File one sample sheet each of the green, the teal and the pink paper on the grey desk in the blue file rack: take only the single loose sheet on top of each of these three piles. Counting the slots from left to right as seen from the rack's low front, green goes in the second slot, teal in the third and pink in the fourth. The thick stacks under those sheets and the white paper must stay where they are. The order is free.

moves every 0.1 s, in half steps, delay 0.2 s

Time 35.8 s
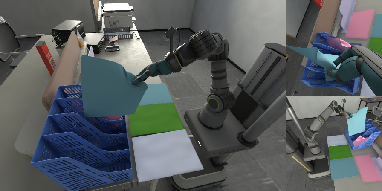C544 R493568330426523437464565567000t513534602i514546603m506537553e585573396

R378540511476502474500
R396566509480502478500
R420590505484502482500
R450610506
R476618508492500494500
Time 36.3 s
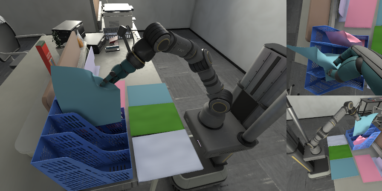C544 R468574332430526433479581554000t513534602i514546603m506537553e564582385

R492616512494500498500e512512564
R498610520492500498500e516510562
R500594522492500498500
R498578524490500498500
R498556522492500498500
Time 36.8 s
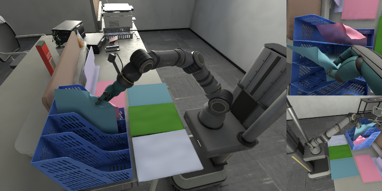C544 R462597333431525432483586549000t513534602i514546603m506537553e561587394

R498538516
R498522510
R500510504498500500500
hold
R500500502
